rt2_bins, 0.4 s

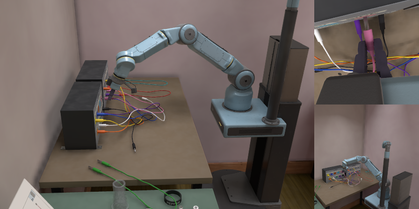R 748 171 132, 41 0 -91, 0 -100 0, 12. Base. Camera 621 1566 748, -6 -90 -43, -100 6 1

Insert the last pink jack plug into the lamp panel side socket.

0 147 128 128 128 127 128 255 128 128 128
